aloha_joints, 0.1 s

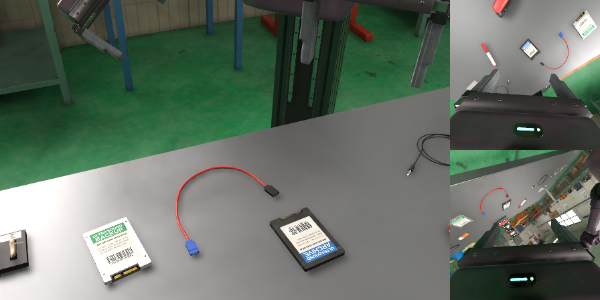R joints 22 74 -8 116 -64 46 88, 416 -175 217, 2 92 -40, -79 26 56, 110. L joints 143 16 -140 71 -84 56 125, 552 211 303, 0 0 -100, 0 -100 0, 110. Torso joints 632. Camera 1036 267 560, -70 -32 -64, -41 91 0
[2.494, 0.277, -2.441, 1.246, -1.463, 0.976, 2.185, 1.00, 0.388, 1.293, -0.143, 2.031, -1.111, 0.798, 1.544, 1.00, 0.632]

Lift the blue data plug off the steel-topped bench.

[2.495, 0.277, -2.440, 1.247, -1.463, 0.976, 2.185, 1.00, 0.409, 1.257, -0.170, 2.040, -1.096, 0.800, 1.509, 1.00, 0.632]
